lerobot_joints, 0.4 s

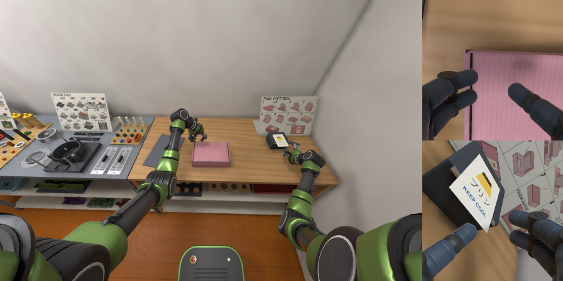R joints 34 21 79 27 -75 -14, 700 -510 104, 94 -15 -32, 24 -40 89, 32, tips 0 -25 145, 12 24 147, -12 24 147. L joints -6 40 67 41 -93 96, 729 85 143, 20 -3 -98, -5 -100 2, 30, tips 0 24 145, 12 -23 146, -12 -23 147. Torso joints 637. Base. Head 0 48. Camera 114 -2 821, 67 0 -75, 0 -100 0
{"right_j1.pos": 33.8, "right_j2.pos": 20.6, "right_j3.pos": 78.8, "right_j4.pos": 26.6, "right_j5.pos": -75.3, "right_j6.pos": -14.0, "right_grip.pos": 25, "right_thumb_x.pos": 0.0, "right_thumb_y.pos": -24.9, "right_thumb_z.pos": 145.1, "right_index_x.pos": 11.5, "right_index_y.pos": 23.9, "right_index_z.pos": 146.6, "right_middle_x.pos": -11.5, "right_middle_y.pos": 24.0, "right_middle_z.pos": 146.7, "left_j1.pos": -5.5, "left_j2.pos": 39.9, "left_j3.pos": 67.5, "left_j4.pos": 40.5, "left_j5.pos": -92.7, "left_j6.pos": 95.6, "left_grip.pos": 24, "left_thumb_x.pos": 0.0, "left_thumb_y.pos": 24.3, "left_thumb_z.pos": 145.2, "left_index_x.pos": 11.5, "left_index_y.pos": -22.9, "left_index_z.pos": 146.3, "left_middle_x.pos": -11.5, "left_middle_y.pos": -22.8, "left_middle_z.pos": 147.0, "t1.pos": 637.4, "forward.pos": 0.0, "left.pos": 0.0, "turn_left.pos": 0.0, "pan.pos": 0.0, "tilt.pos": 48.0}

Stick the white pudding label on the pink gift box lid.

{"right_j1.pos": 34.0, "right_j2.pos": 20.3, "right_j3.pos": 75.0, "right_j4.pos": 26.8, "right_j5.pos": -71.0, "right_j6.pos": -16.7, "right_grip.pos": 25, "right_thumb_x.pos": 0.0, "right_thumb_y.pos": -24.5, "right_thumb_z.pos": 145.1, "right_index_x.pos": 11.5, "right_index_y.pos": 23.5, "right_index_z.pos": 146.6, "right_middle_x.pos": -11.5, "right_middle_y.pos": 23.6, "right_middle_z.pos": 146.7, "left_j1.pos": -5.5, "left_j2.pos": 41.7, "left_j3.pos": 64.6, "left_j4.pos": 39.1, "left_j5.pos": -91.6, "left_j6.pos": 97.8, "left_grip.pos": 24, "left_thumb_x.pos": 0.0, "left_thumb_y.pos": 24.9, "left_thumb_z.pos": 145.2, "left_index_x.pos": 11.5, "left_index_y.pos": -23.5, "left_index_z.pos": 146.4, "left_middle_x.pos": -11.5, "left_middle_y.pos": -22.9, "left_middle_z.pos": 147.1, "t1.pos": 637.4, "forward.pos": 0.0, "left.pos": 0.0, "turn_left.pos": 0.0, "pan.pos": 0.2, "tilt.pos": 48.0}
